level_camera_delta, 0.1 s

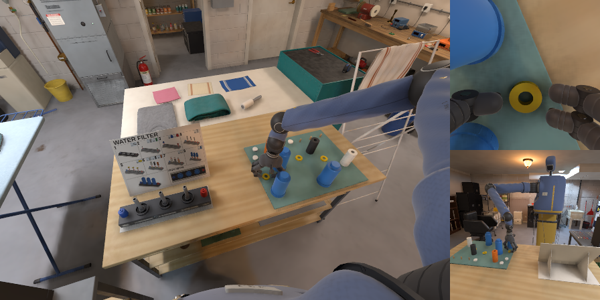R 220 855 578, 0 100 0, -98 0 19, 48, tips 0 -36 159, 15 34 160, -15 35 160. Head -9 48. Camera 879, 0 74 67, 100 0 0

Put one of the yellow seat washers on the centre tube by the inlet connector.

R500509500500500500501t500499499i500500501m500500501 E500500
